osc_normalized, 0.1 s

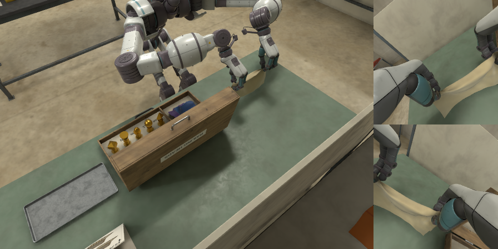R 790 -43 160, 1 0 -100, 100 1 1, 0, tips 22 50 151, 30 68 154, 6 66 153. L 791 161 173, 0 0 -100, -100 0 0, 0, tips 23 -50 152, 30 -68 154, 6 -64 152. Base. Camera 1421 -769 1056, -51 33 -79, 58 81 -4

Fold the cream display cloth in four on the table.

[0.000, 0.000, -0.015, 0.000, 0.000, 0.000, 1.00, 0.000, 0.000, 0.000, 0.000, 0.000, 0.000, 0.000, 0.000, 0.000, 0.000, 0.000, -0.018, 0.000, 0.000, 0.000, 1.00, 0.000, 0.000, 0.000, 0.000, 0.000, 0.000, 0.000, 0.000, 0.000, 0.000, 0.000, 0.000]
